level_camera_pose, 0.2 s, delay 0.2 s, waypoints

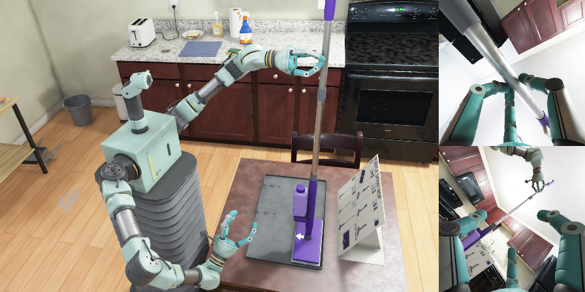R -13 1043 960, 54 -62 58, 36 -45 -82, 96, tips 0 -56 146, 48 28 146, -48 28 147. L 280 528 1126, 89 -8 -45, 45 -3 89, 18, tips 0 22 146, 1 -12 140, -12 -12 144. Base. Camera 2166, -5 59 80, 100 8 0
R497761490554438558536455418096t500500500i500500500m500500500 L570632532589492455545497589018t500500500i500500500m500500500 B500500500

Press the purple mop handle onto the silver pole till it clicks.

R497761490554439557536455418096i499500500 L569630532589493455545498589048t500518500i525491505m483492502 B500500501
